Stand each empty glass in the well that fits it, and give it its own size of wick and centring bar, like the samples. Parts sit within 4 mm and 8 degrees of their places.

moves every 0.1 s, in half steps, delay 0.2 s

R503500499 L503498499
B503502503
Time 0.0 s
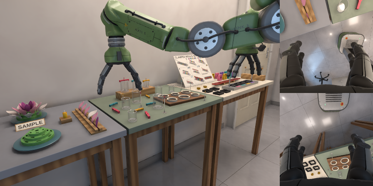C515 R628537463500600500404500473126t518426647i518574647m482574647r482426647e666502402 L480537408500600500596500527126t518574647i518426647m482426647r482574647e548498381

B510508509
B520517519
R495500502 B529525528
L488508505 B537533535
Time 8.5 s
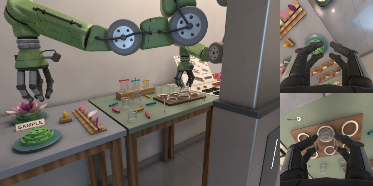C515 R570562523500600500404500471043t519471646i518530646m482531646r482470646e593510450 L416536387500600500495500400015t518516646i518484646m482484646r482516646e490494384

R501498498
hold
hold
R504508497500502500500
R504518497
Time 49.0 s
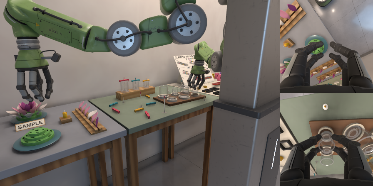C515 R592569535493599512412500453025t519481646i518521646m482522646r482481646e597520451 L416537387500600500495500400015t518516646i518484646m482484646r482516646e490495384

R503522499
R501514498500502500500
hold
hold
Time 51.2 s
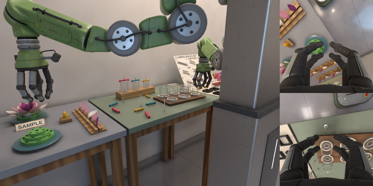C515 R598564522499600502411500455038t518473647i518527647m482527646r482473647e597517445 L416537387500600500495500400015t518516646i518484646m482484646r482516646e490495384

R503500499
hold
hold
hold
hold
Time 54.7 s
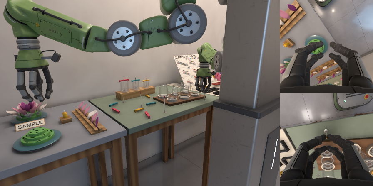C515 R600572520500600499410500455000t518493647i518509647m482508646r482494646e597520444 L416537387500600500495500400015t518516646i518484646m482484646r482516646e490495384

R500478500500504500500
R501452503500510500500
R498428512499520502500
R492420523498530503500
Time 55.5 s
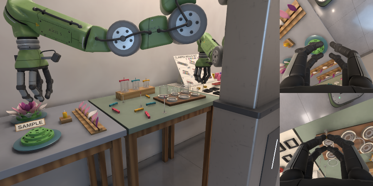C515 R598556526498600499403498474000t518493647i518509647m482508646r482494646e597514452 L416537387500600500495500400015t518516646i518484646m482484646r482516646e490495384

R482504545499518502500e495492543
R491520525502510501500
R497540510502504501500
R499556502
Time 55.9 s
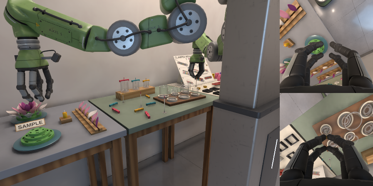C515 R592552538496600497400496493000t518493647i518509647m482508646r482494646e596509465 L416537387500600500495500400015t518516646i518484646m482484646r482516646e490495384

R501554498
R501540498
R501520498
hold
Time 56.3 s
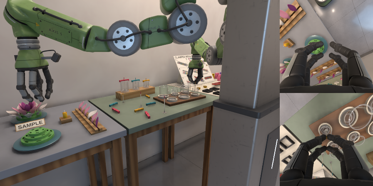C515 R592562540496600497400496494000t518493647i518509647m482508646r482494646e596514466 L416537387500600500495500400015t518516646i518484646m482484646r482516646e490495384

hold
hold
hold
hold
hold
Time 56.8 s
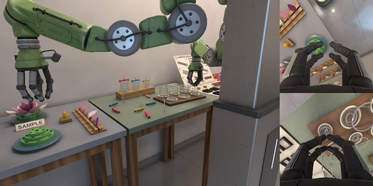C515 R592565540496600498400496494000t518493647i518509647m482508646r482494646e596516465 L416537387500600500495500400015t518516646i518484646m482484646r482516646e490495384

R503500499504500497500
R504500497505500496500
R503500495505500496500
R503500495504500497500
R502502497504500497500
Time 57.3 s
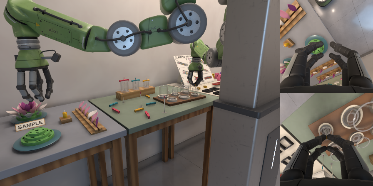C515 R592565540498600500400498494000t518493647i518509647m482508646r482494646e596516464 L416537387500600500495500400015t518516646i518484646m482484646r482516646e490495384

R501506498
R501506498
R501504498
hold
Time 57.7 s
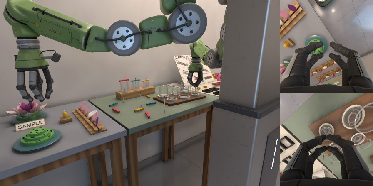C515 R592566539500600502400500494000t518493647i518509647m482508646r482494646e596517462 L416537387500600500495500400015t518516646i518484646m482484646r482516646e490495384

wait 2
Rt500502499i500498499m500499499r500501499
Rt500501500i500499500m500499500r500501500
Rt500499500i500501500m500501500r500499500
Rt500498500i500502500m500502500r500498500
Rt500497500i500502500m500503500r500497500
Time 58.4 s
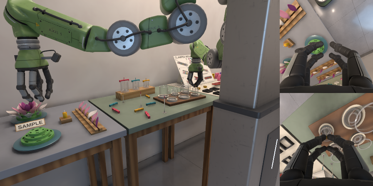C515 R592566539500600502400500494001t518493647i518510647m482508646r482494646e596517462 L416537387500600500495500400015t518516646i518484646m482484646r482516646e490495384

Rt500497500i500503500m500503500r500497500
Rt500493499i500505499m500506500r500494500
Rt500495499i500503499m500504500r500494500
hold
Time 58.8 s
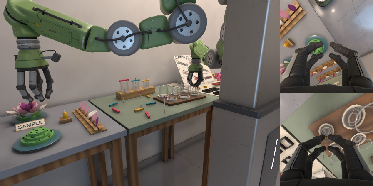C515 R592566539500600502400500494008t518489647i518513647m482511646r482491646e596517462 L416537387500600500495500400015t518516646i518484646m482484646r482516646e490495384

hold
hold
hold
R501482503t500499500i500501500m500502500r500499500
R500466509
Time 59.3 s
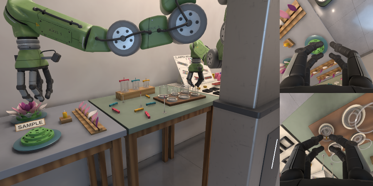C515 R592566539500600502400500494014t518485646i518515646m482514646r482485646e596517462 L416537387500600500495500400015t518516646i518484646m482484646r482516646e490495384

R494468536504500500500
R487480564511500501500
R483488589514498503500
R480492601515498502500
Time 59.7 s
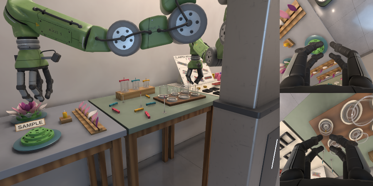C515 R591561545500600504400500494016t518484646i518516646m482516646r482485646e595515466 L416537387500600500495500400015t518516646i518484646m482484646r482516646e490495384

R478492606518498501500
R478494606520498502500
R478494606520498502500
R478494605520498502500
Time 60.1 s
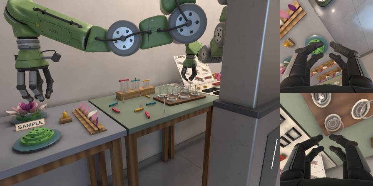C515 R587560563499599513400500493016t518484646i518516646m482516646r482484646e594512480 L416537387500600500495500400015t518516646i518484646m482484646r482516646e490495384

R480496598520496502500
R481500588517498503500
R486506563512498502500
R493510537508500502500
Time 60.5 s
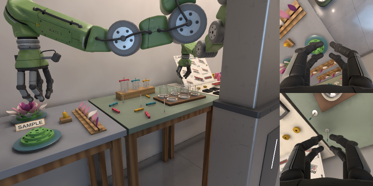C515 R583559586498597525400500491016t518484646i518516646m482516646r482484646e592506494 L416537387500600500495500400015t518516646i518484646m482484646r482516646e490495384

R497508514506500501500
hold
hold
hold
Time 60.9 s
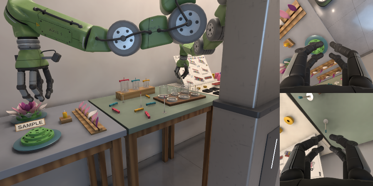C515 R581561596497595530400500491016t518484646i518516646m482516646r482484646e591502500 L416537387500600500495500400015t518516646i518484646m482484646r482516646e490495383

R501500498
hold
hold
hold
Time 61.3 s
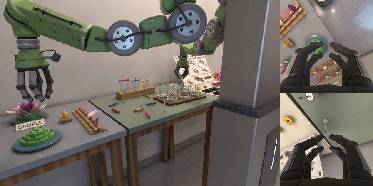C515 R581561596497595531400500491016t518484646i518516646m482516646r482484646e591503499 L416537387500600500495500400015t518516646i518484646m482484646r482516646e490495383

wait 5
R501496498
hold
hold
hold
R502516497
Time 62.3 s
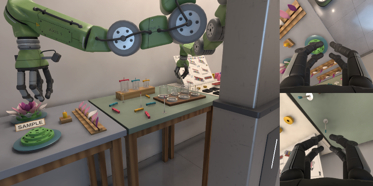C515 R581561596497595531400500491016t518484646i518516646m482516646r482484646e591503499 L416537387500600500495500400015t518516646i518484646m482484646r482516646e490495384

R502530497
R502532497498498499500
R503524499
hold
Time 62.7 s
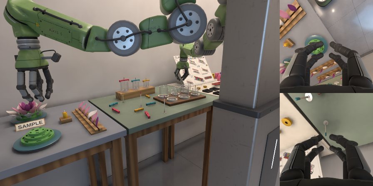C515 R581565596497595531400500490016t518484646i518516646m482516646r482484646e591503499 L416537387500600500495500400015t518516646i518484646m482484646r482516646e490495384

R501502498
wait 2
Rt500505500i500495500m500496500r500504500
hold
Rt500505500i500495500m500496500r500504500
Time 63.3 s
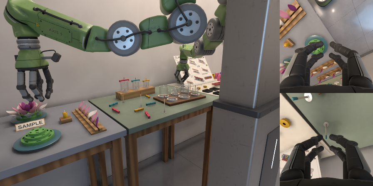C515 R581567596497595530401500490016t518484646i518516646m482516646r482484646e591503500 L416537387500600500495500400015t518516646i518484646m482484646r482516646e490495384

Rt500505500i500495500m500496500r500504500
Rt500504500i500495500m500496500r500504500
Rt500505500i500495500m500496500r500504500
Rt500499500i500500499m500496500r500504500
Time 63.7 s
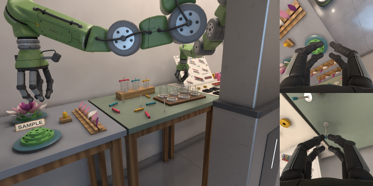C515 R581567596497595530401500490004t518490646i518510647m482512646r482489646e591503500 L416537387500600500495500400015t518516646i518484646m482484646r482516646e490495384

Ri500500499m500496500r500504500
Rt500499499m500496500
Rt500504499i500495499m500498499r500502499
hold
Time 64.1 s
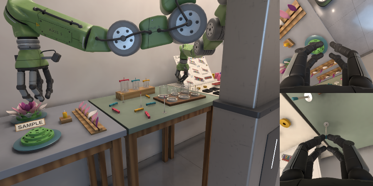C515 R581567596497595530401500490003t518491647i518509647m482508647r482493647e591503500 L416537387500600500495500400015t518516646i518484646m482484646r482516646e490495384

hold
hold
R501474494
R502448485
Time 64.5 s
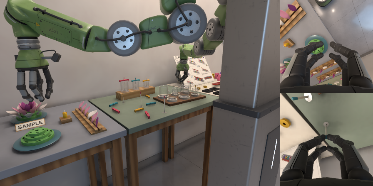C515 R581567596497595530401500490000t518492647i518508647m482507646r482493646e591503500 L416537387500600500495500400015t518516646i518484646m482484646r482516646e490495384

R499428465
R499424440501498498500
R498432421
R499442408498498499500
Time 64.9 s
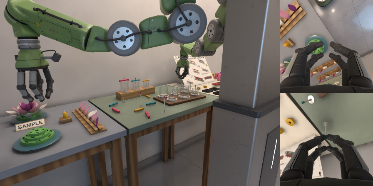C515 R581559592497595531401500490000t518492647i518508647m482507646r482493646e591505496 L416537387500600500495500400015t518516646i518484646m482484646r482516646e490495384

R498454401498498499500
R497464402498498499500
R498478412
R499492428497498498500
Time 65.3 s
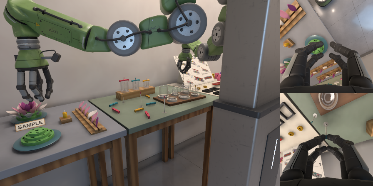C515 R580546574497595532401501488000t518492647i518508647m482507646r482493646e591511482 L416537387500600500495500400015t518516646i518484646m482484646r482516646e490495384

R500518454
R500542479
R501562494
R503568499
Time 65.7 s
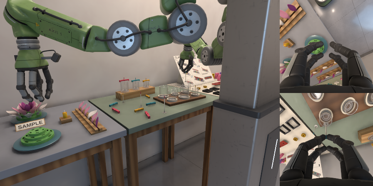C515 R580544560498595531401502487000t518492647i518508647m482507646r482493646e592515470 L416537387500600500495500400015t518516646i518484646m482484646r482516646e490495384

R503558499
R501542498
R502522497
hold
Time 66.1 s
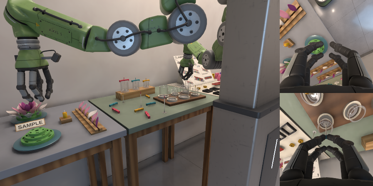C515 R580557559498595530401502487000t518492647i518508647m482507646r482493646e592519467 L416537387500600500495500400015t518516646i518484646m482484646r482516646e490495384

hold
hold
hold
hold
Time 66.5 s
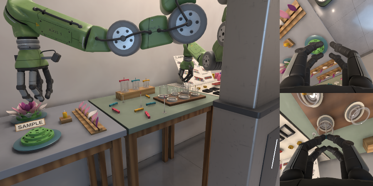C515 R580560559498595530401502487000t518492647i518508647m482507646r482493646e592520466 L416537387500600500495500400015t518516646i518484646m482484646r482516646e490495384

hold
R502498501
R503500502
R504502500
R503504499
R501504498
R501504498
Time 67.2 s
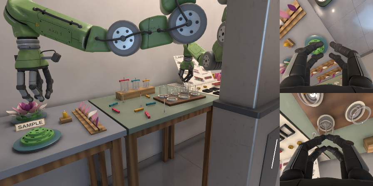C515 R580561559498595530401502487000t518492647i518508647m482507646r482493646e592520466 L416537387500600500495500400015t518516646i518484646m482484646r482516646e490495384

hold
hold
hold
Rt500501499i500498499m500499499r500501499
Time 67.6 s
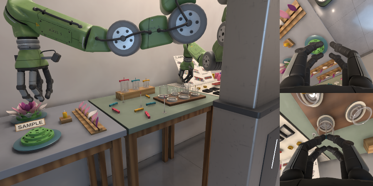C515 R580561559498595530401502487000t518492647i518508647m482507646r482493646e593520466 L416537387500600500495500400015t518516646i518484646m482484646r482516646e490495384

Rt500501500i500499500m500499500r500501500
Rt500499500i500501500m500501500r500499500
Rt500498500i500502500m500502500r500498500
Rt500497500i500503500m500503500r500497500
Rt500497500i500503500m500503500r500497500
Rt500495500i500505500m500505500r500494500
Rm500505500
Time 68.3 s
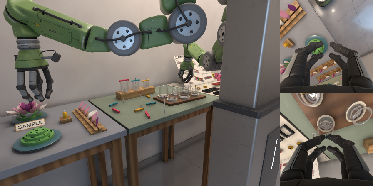C515 R580561559498595530401502487005t518489647i518510647m482509646r482492646e593520466 L416537387500600500495500400015t518516646i518484646m482484646r482516646e490495384

Rr500496500
hold
hold
hold
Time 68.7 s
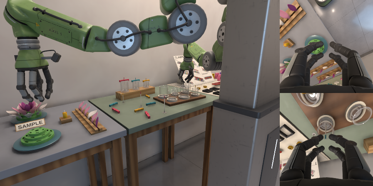C515 R580561559498595530401502487014t518485647i518515647m482515646r482486646e593520466 L416537387500600500495500400015t518516646i518484646m482484646r482516646e490495384

R503482499i500501499m500501500r500499500
R505468503
R514472519493504501500
R527488538485506498500
R539502554476508498500r500499500
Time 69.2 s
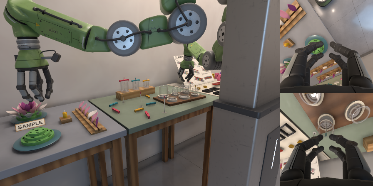C515 R580558560498595530401502487015t518485647i518515646m482516646r482485646e593519467 L416537387500600500495500400015t518516646i518484646m482484646r482516646e490495384

R546510562470510500500
R546512562470512500500
R541514555475512500500
R529516534484508500500
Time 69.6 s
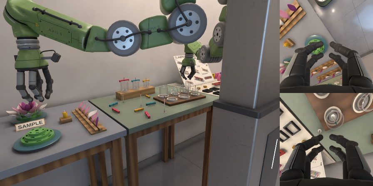C515 R588558569500599515400501492015t518485647i518516646m482516646r482484646e593511485 L416537387500600500495500400015t518516646i518484646m482484646r482516646e490495384

R517514519491504500500
R507508504
hold
R499500497
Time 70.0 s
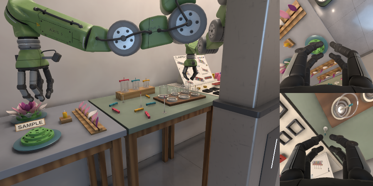C515 R594562578500600500400500498015t518485647i518516646m482516646r482484646e596500500 L416536387500600500495500400015t518516646i518484646m482484646r482516646e490495384

hold
hold
hold
hold
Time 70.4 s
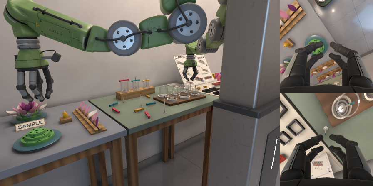C515 R594562578500600500400500499015t518485647i518516646m482516646r482484646e596500500 L416537387500600500495500400015t518516646i518484646m482484646r482516646e490495383

hold
R503512495
R505526496
R505530496499500502500
R503522499
R501512498
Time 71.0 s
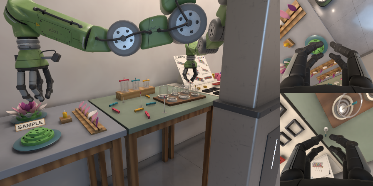C515 R595565577500600500400500499015t518485647i518516646m482516646r482484646e596501500 L416537387500600500495500400015t518516646i518484646m482484646r482516646e490495384

hold
hold
hold
Rt500506499i500496500m500496500r500504500
hold
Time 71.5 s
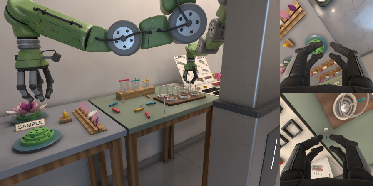C515 R595568578499600500400499499015t518485647i518516646m482516646r482484646e596502501 L416537387500600500495500400015t518516646i518484646m482484646r482516646e490495384

Rt500505500i500496500m500496500r500504500
Rt500504500i500496500m500495500r500505500
Rt500504500i500496500
Rt500505500i500496500m500495500r500505500
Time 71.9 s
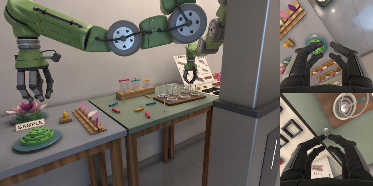C515 R595568578499600500400499499005t518491646i518512646m482512646r482488646e596502500 L416537387500600500495500400015t518516646i518484646m482484646r482516646e490495384

Rt501500500i500501500m500495500r500505500
Rt500499500r500505500
Rt500503499i500495499m500498499r500502499
Ri500495499
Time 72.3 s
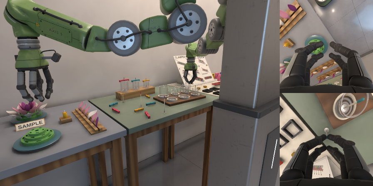C515 R595568578499600500400499499002t519493647i518511647m482507647r482493647e596502500 L416537387500600500495500400015t518516646i518484646m482484646r482516646e490495384

hold
Rm500498499r500502499
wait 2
R499470497500496500500
R498440495500492500500
R492412486500488500500
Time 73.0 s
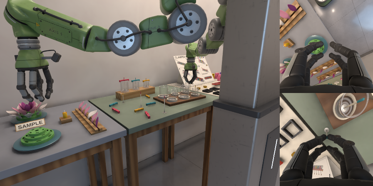C515 R595568578499600500400499499000t518494647i518510647m482507646r482493646e596502500 L416537387500600500495500400015t518516646i518484646m482484646r482516646e490495384

R484402475500484500500
R473406462498482499500
R464422450498482499500
R453438437498482499500
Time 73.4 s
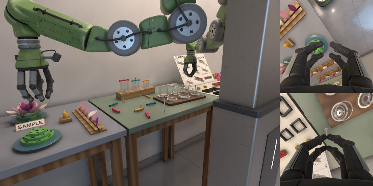C515 R593553575499600500400499490000t518494647i518510647m482507646r482493646e595499498 L416536387500600500495500400015t518516646i518484646m482484646r482516646e490495384

R445454426498482499500
R436474417496482500500
R433488410496482500500
R432500408497480501500
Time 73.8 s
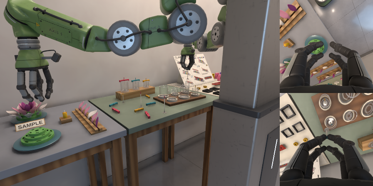C515 R583539563500600501403500478000t518494647i518510647m482507646r482493646e591498489 L416537387500600500495500400015t518516646i518484646m482484646r482516646e490495384

R432506408497480501500
R432508408498480499500
R431510407498480499500
R431512407496480500500
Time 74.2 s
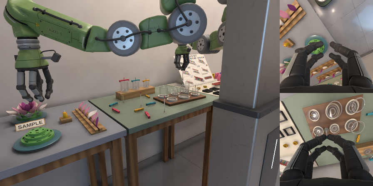C515 R571538547500600500406500466000t518494647i518510647m482507646r482493646e587501474 L416537387500600500495500400015t518516646i518484646m482484646r482516646e490495384

R433514410496480500500
R438518418497482501500
R448524428497484501500
R467534452497490501500
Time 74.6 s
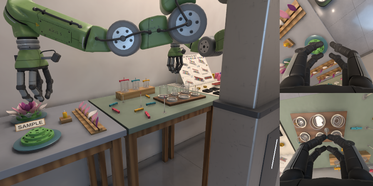C515 R554540526501600499413501451000t518494647i518510647m482507646r482493646e585503461 L416537387500600500495500400015t518516646i518484646m482484646r482516646e490495384

R484548475499494502500
R496562491
R501570498
R503562499
